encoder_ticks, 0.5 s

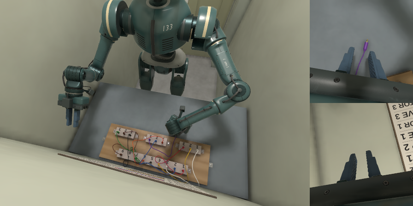R joints 37 23 -11 116 18 -92 19, 577 -254 324, 82 0 -57, 0 100 0, 22. L joints 74 35 -99 88 92 -101 34, 380 218 77, -47 26 -85, 38 92 7, 32. Torso joints 452. Base. Camera 672 170 906, -41 -16 -90, -24 97 -6
2471,2315,1923,3368,2258,996,2270,22,2890,2445,921,3051,3089,903,2436,32,452,0,0,2048

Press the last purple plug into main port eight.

2470,2315,1923,3368,2257,997,2270,22,2858,2419,882,2944,3128,861,2328,32,453,0,0,2048
